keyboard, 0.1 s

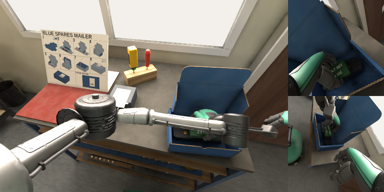R 434 405 172, 11 98 -14, -64 18 75, 42, tips 15 18 124, 21 75 126, 4 75 125, -12 76 122, -28 77 109. L 228 469 241, -1 100 -1, -10 -1 -99, 50, tips 15 -13 124, 21 -78 125, 4 -79 125, -13 -79 122, -28 -90 109. Base. Head 8 41. Camera 1302, -1 74 67, 100 2 0

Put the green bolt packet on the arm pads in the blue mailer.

L> f4 x15
